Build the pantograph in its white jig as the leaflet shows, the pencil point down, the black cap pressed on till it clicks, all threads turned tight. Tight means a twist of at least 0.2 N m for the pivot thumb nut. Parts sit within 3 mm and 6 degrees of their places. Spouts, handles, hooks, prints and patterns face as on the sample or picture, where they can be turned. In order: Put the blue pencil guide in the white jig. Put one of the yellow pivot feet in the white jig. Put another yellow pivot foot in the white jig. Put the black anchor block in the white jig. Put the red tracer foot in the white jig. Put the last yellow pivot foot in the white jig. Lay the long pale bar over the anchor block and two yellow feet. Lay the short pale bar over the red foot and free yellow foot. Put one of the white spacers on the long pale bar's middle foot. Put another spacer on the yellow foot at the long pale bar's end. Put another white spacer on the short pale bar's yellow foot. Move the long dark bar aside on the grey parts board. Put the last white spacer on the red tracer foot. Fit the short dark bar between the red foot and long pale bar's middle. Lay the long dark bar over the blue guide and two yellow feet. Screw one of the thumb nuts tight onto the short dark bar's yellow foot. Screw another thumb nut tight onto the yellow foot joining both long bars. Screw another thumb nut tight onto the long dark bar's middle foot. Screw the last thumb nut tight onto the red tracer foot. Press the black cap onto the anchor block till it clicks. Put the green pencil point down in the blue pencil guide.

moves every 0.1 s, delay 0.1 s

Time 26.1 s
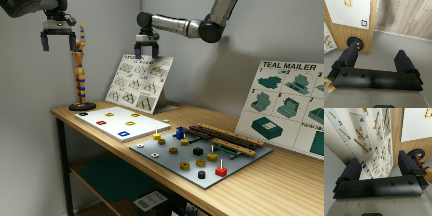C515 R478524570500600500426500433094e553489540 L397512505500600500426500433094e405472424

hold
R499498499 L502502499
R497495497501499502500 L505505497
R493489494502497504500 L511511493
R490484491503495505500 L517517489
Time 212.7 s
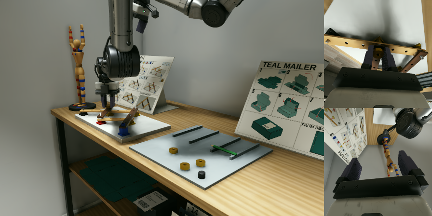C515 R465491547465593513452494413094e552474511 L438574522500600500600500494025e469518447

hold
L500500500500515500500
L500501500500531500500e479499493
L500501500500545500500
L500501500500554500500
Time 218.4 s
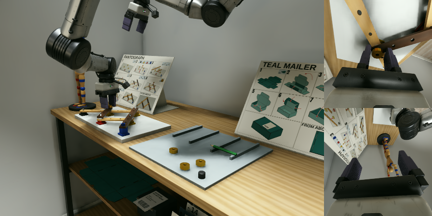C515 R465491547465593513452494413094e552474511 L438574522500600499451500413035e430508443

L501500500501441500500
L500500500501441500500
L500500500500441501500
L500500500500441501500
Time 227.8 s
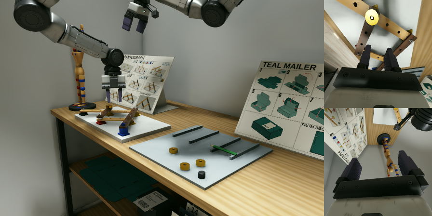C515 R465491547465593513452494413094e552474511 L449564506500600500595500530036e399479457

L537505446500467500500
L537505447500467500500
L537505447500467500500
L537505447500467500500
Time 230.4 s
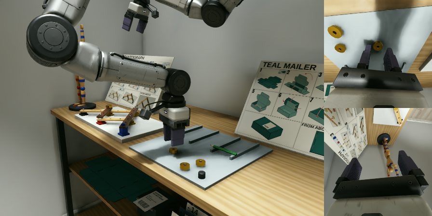C515 R465491547465593513452494413094e552474511 L509578427500600500455500589036e439504393

L500515500
L500510500
L500505500
hold
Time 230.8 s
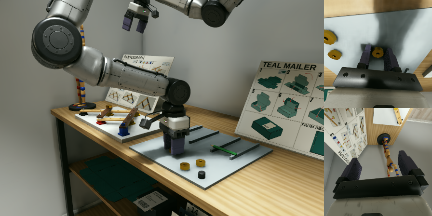C515 R465491547465593513452494413094e552474511 L509584427500600500455500589036e441505395

L500500500
L500500500500500500465
hold
hold
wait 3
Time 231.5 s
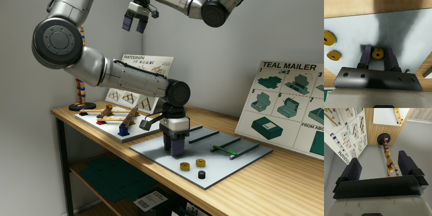C515 R465491547465593513452494413094e552474511 L509585427500600500455500589031e441505395

hold
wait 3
L500497500
L500493500
L500487500
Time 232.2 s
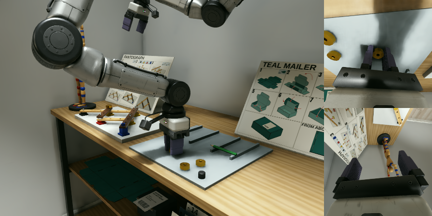C515 R465491547465593513452494413094e552474511 L509584427500600500455500589026e441505395

L500481500
L499475503500497500500
L497473507500493500500
L494476516500485501500
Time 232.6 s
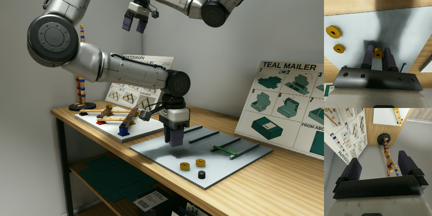C515 R465491547465593513452494413094e552474511 L508576427500600500454500589026e439503393

L490481525500477501500
L487487535500467500500
L484492542501460500500
L482496547501456500500
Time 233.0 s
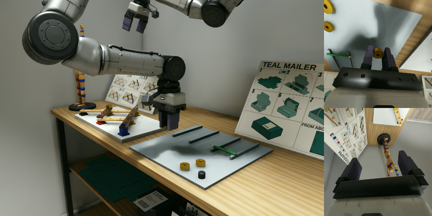C515 R465491547465593513452494413094e552474511 L504568437500600499427500568026e440502390

L481498549500453500500
L480498551500452500500
L480498551500452501500
L480498551500452501500e538516516
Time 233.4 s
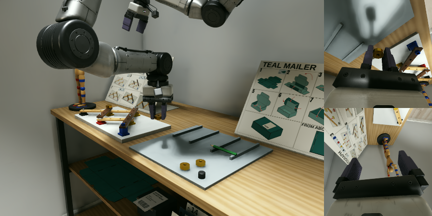C515 R465491547465593513452494413094e552474511 L495566458500600500400500506026e452506390

L481498550501453500500
L480498551501453500500
L480498550500452501500
L481498551500452501500
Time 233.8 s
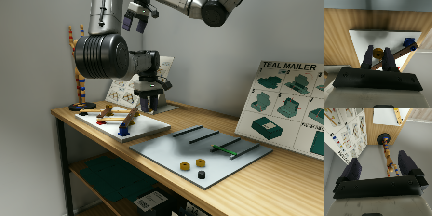C515 R465491547465593513452494413094e552474511 L485566479501600500421500439026e469513400

L481498551500453501500
L480498551500453501500e533507551
L481498551501453501500e527503553
L483500546501458501500e514502548
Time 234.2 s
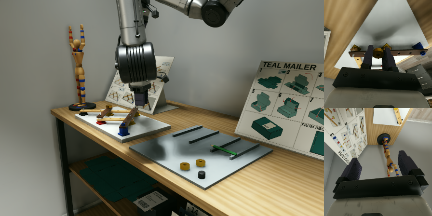C515 R465491547465593513452494413094e552474511 L476565501500600499481499402026e485517420

L485502539500464501500e503501541
L488504529500472501500e501500532
L492505521501480500500
L496506511501489500500
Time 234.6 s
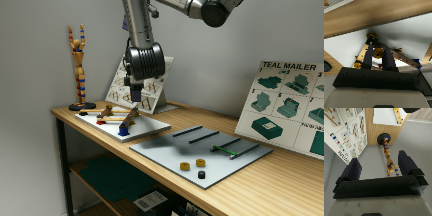C515 R464491547465593513452494413094e552474511 L469566517500600499536499407026e488518438

L498504505
L499502501500499500500
hold
L500500500
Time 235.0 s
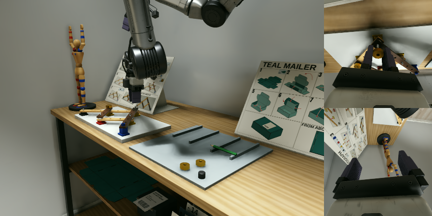C515 R465491547465593513452494413094e552474511 L468568520500600500545500411026e489517442

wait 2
L500501500
L500503500500500501500
L500506500
L500508501
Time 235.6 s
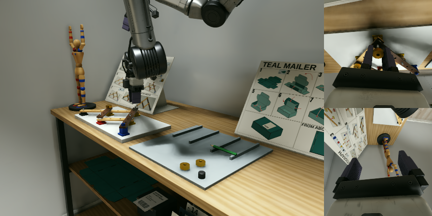C515 R465491547465593513452494413094e552474511 L468568520500600500545500411026e489517442

L500508501
L500507500
L500506500
L500506499
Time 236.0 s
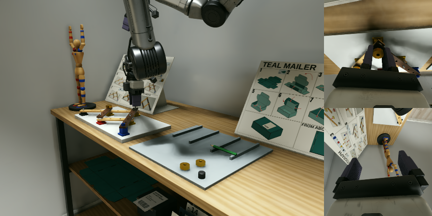C515 R465491547465593513452494413094e552474511 L468572521499600500545500411026e489517442

L500504500
L499502500
L500502500
hold
hold
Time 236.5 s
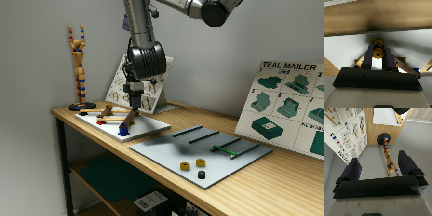C515 R465491547465593513452494413094e552474511 L468573521500600500545500411026e489517442

L500502500500520500500
L500501500500541500500
L499501500500553500500e459504493
L500501500500558500500
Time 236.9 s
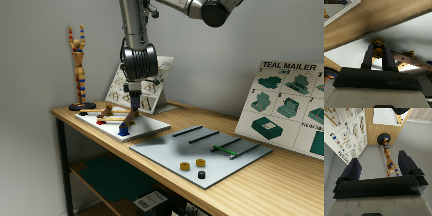C515 R465491547465593513452494413094e552474511 L468573521499600500508500400026e483518441

L500501500500560500500
L500501500500561500500
L500501500500561500500
L500501500500560500500
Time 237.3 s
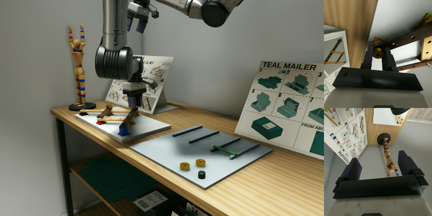C515 R465491547465593513452494413094e552474511 L468573521500600501428500430026e465518439

L500501500500560500500
L500501500499561500500
L500501500499561500500
L500501499500560500500
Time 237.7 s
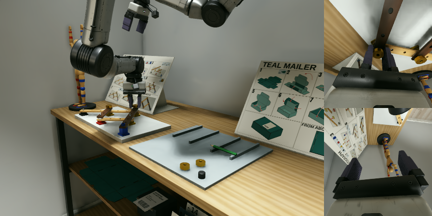C515 R465491547465593513452494413094e552474511 L468573521500600500401500512026e447515443

L500501499500560500500
L500501499500561500500
L500501499500561500500
L500501499500560500500
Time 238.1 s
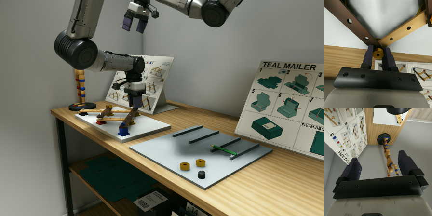C515 R465491547465593513452494413094e552474511 L468573521501600500447500585026e433509449

L499501500500560501500
L499501500500560501500
L499501500500560500500
L499501500500560500500
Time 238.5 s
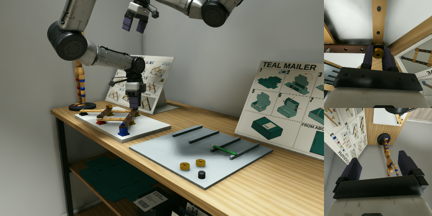C515 R465491547465593513452494413094e552474511 L468573521500600500532500595026e424502457

L500501500500560500500
L500501500500560500500
L499501500500560500500
L499501500500560500500
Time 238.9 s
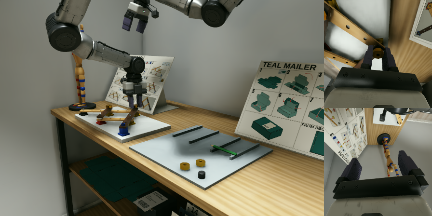C515 R465491547465593513452494413094e552474511 L468573521500600499594500535026e418495465

L500501500500560501500e495489514
L500501500500558501500
L499501500500544500500
L499501500500529500500
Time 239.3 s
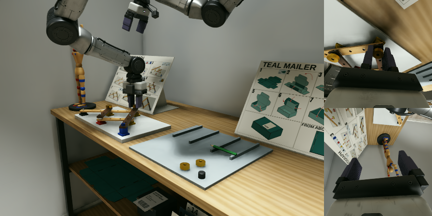C515 R465491547465593513452494413094e552474511 L468574521500600500588500453026e415490471

L500501500500521500500
L500501500500519500500e499493509
L500501500500518500510e499483521
L500501500500511501500e499483520
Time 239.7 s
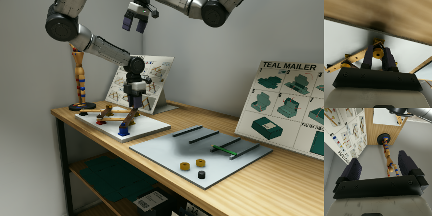C515 R465491547465593513452494413094e552474511 L468574521500600500569500427026e414487475

L500501500500504501500
hold
L500500500500497500500
L500500501500483500500
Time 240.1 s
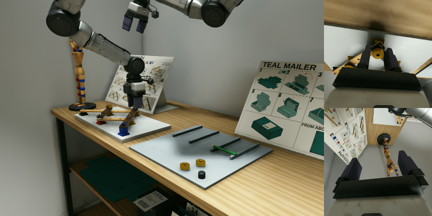C515 R465491547465593513452494413094e552474511 L468574520499600500564500423036e414482480

L500500500500467500500
L501500499500453500500
L501500500500444500500
L500500500501441500500
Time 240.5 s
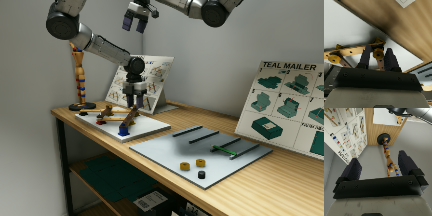C515 R465491547465593513452494413094e552474511 L468574521499600499595500467036e414485477

L499500500501441500500
L500500500500440500500
L500500500500440500500
L501500500500441500500
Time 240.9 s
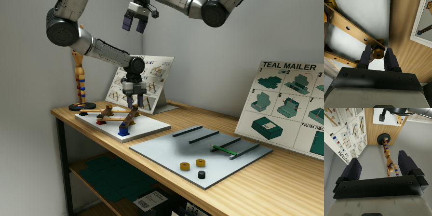C515 R465491547465593513452494413094e552474511 L468574521500600499585500553036e416491470

L500500500500441500500
L500500500500440500500
L500500500500440501500
L501500500500441500500
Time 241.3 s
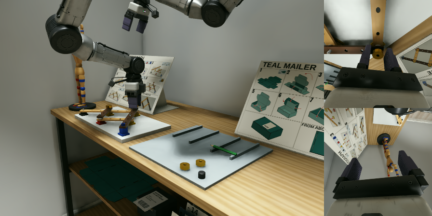C515 R465491547465593513452494413094e552474511 L468574521500600499512501599036e419497463

L500500500500441500500
L500500500500441501500
L500500500500440501500
L500500500501440500500
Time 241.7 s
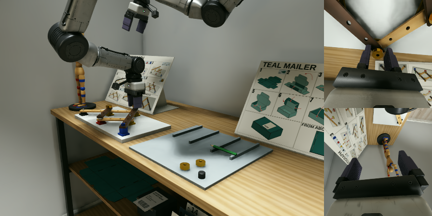C515 R465491547465593513452494413094e552474511 L468574521500600499431500572036e425503456

L500500500501441500500
L500501500500441500500
L501501500500441500500
L501500500500440500500
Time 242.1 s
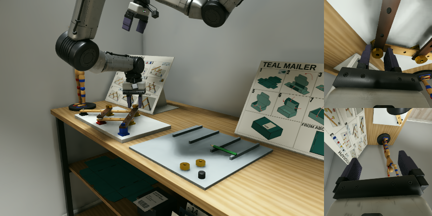C515 R465491547465593513452494413094e552474511 L468574521500600500400500492036e434510448

L500500500500440500500
L500500500500441501500
L500500500500442501500
L501500500500449500500
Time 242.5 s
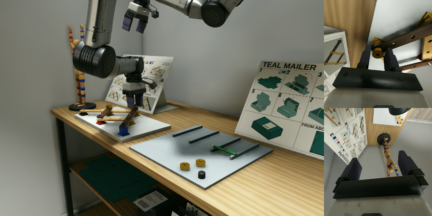C515 R465491547465593513452494413094e552474511 L468574521500600500444500417036e449516442

L500500500500459500464
L500500500500476500500
L500500500500491500500
hold
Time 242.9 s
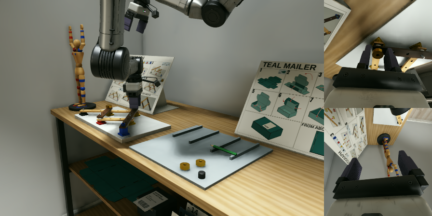C515 R465491547465593513452494413094e552474511 L468574521500600500491500400036e461518440

hold
hold
hold
hold
L500500500500517500500
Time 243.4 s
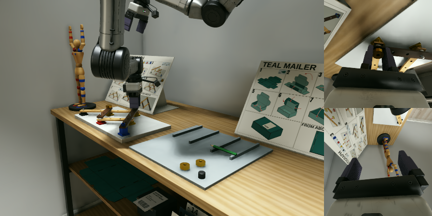C515 R465491547465593513452494413094e552474511 L468574521500600500491500400026e462518440

L500500500500535500500
L500500500500549500500
L500500500500556500500
L500500500500559500500
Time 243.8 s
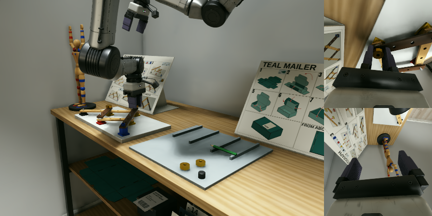C515 R465491547465593513452494413094e552474511 L468574521500600500440500420026e453517441

L500500500500559500500
L500500500500559500500
L500500500500559500500
L500500500500560500500
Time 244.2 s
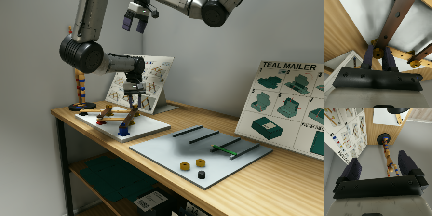C515 R465491547465593513452494413094e552474511 L468574521500600500400500496026e438512446

L500500500500560500500
L500501500499559500500
L500501500499559500500
L500500500500559500500
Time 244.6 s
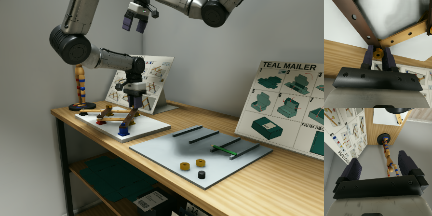C515 R465491547465593513452494413094e552474511 L468574521500600500434500575026e427505454

L500500499500560500500
L499501500500560500500
L499501500500560500500
L499501500500559500500
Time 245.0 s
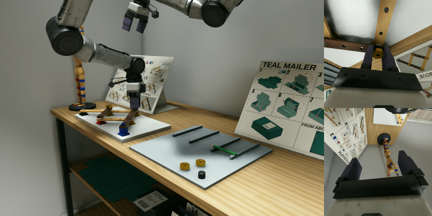C515 R465491547465593513452494413094e552474511 L468574521500600500517500599026e420498461

L499501500500559501500
L499501500500559501500
L499501500500560501500
L499501500500560500500
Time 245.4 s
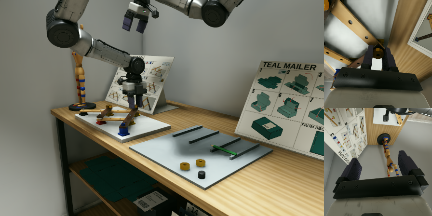C515 R465491547465593513452494413094e552474511 L468574521500600500587500549026e416492468

L499501500500559500500
L499501500500559501500
L500501500500558501500
L500500500500552501500
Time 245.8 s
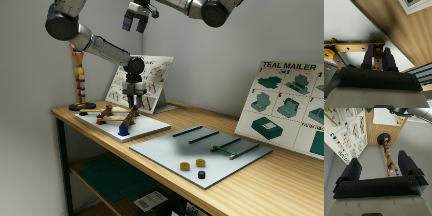C515 R465491547465593513452494413094e552474511 L468574521500600500593500464026e414486475

L500500500500543501510
L500500500500525500500
L500500501500509500500
hold
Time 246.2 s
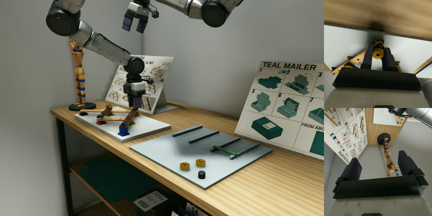C515 R465491547465593513452494413094e552474511 L468574520500600500564500423031e414482480

L501500501500497500500
L500500500500481500500
L500500500500464500500
L500500499500451500500
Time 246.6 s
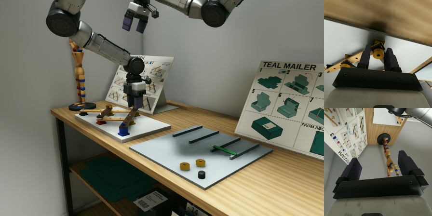C515 R465491547465593513452494413094e552474511 L468574521500600500577500436036e414483479

L501500500500443500500
L500500500500441500500
L500500500500440500500
L500500500500441501500
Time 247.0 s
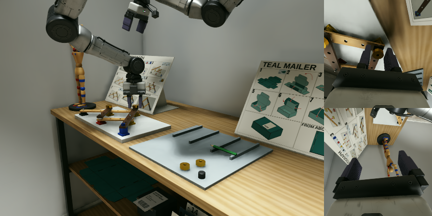C515 R465491547465593513452494413094e552474511 L468574521500600500599500514036e415488473

L500500500500441501500
L500500500500440500500
L500500500501440500500
L500500500500441500500
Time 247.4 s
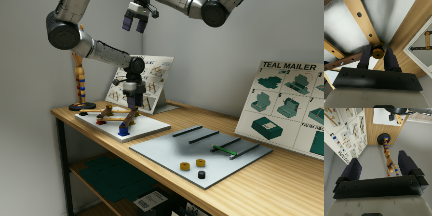C515 R465491547465593513452494413094e552474511 L468574521500600500551500586036e417493467

L501500500500441500500
L500500500500440500500
L500501500500441501500
L500501500500441501500
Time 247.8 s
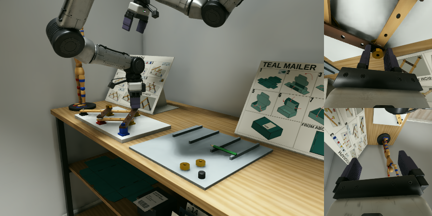C515 R465491547465593513452494413094e552474511 L468574521500600500466500594036e421500460

L501500500500440500500
L500500499500441500500e521517479
L500500499500441500500
L500500500500441500500
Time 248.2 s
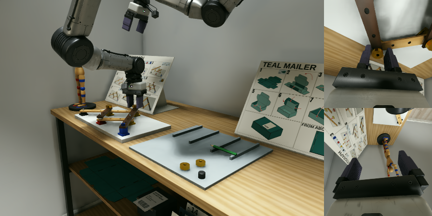C515 R465491547465593513452494413094e552474511 L468574521500600500406500533036e429507452

L500500501500440501500
L500500500500441501500
L501500500500442500500
L500500500500447500500
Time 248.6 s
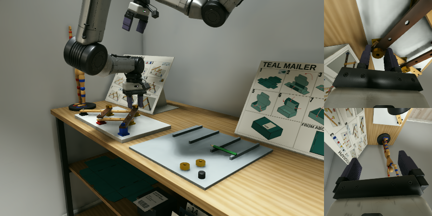C515 R465491547465593513452494413094e552474511 L468574521500600500415500448036e442513445

L500500500500456501464
L500500500500473501500
hold
hold
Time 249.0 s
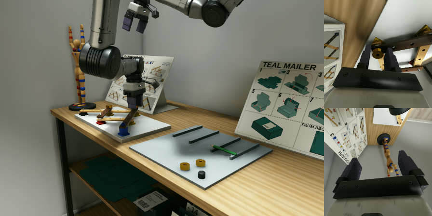C515 R465491547465593513452494413094e552474511 L468574521500600499454500411033e453517441

hold
hold
hold
hold
